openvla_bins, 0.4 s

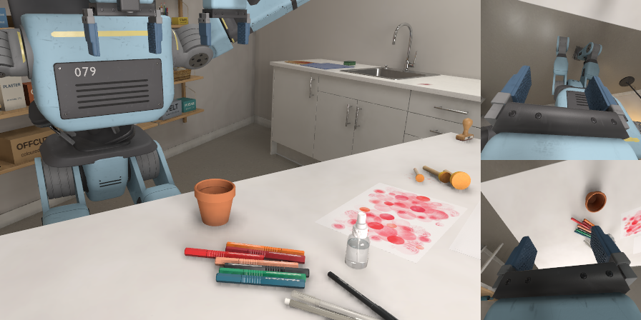R -197 -194 686, -1 94 34, 85 -17 50, 94. L -38 -297 983, -1 94 34, -85 17 -50, 94. Camera 1301, 1 -94 -34

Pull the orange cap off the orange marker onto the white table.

129 132 128 131 134 133 255 131 136 121 128 123 126 255
